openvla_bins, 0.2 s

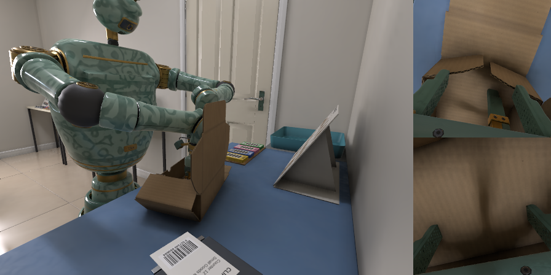R -23 164 638, -2 97 24, 38 -21 90, 109. L -12 72 729, -3 97 24, 94 11 -32, 82. Base. Camera 328, 2 -97 -24

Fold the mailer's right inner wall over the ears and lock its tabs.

128 128 128 128 128 128 255 130 128 127 129 128 126 163 128 128 128
